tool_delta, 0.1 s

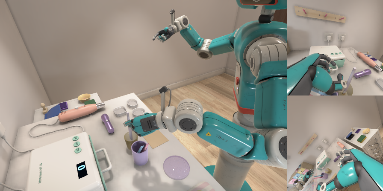R 69 150 728, -20 1 -98, -90 40 18, 46, tips 10 -7 79, 10 69 80, 4 29 49, -7 26 44, -14 26 40. L -46 296 354, -44 50 75, 87 0 50, 13, tips 11 -15 72, 11 -46 72, 4 -29 49, -7 -26 43, -15 -25 39. Camera 459, -3 52 85, 100 6 0

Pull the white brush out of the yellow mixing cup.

R500500500500500500501t500500500i500500500m500500500r500500500l500500500 L501501528500500500499t500500500i500499500m500500500r500500500l500500500
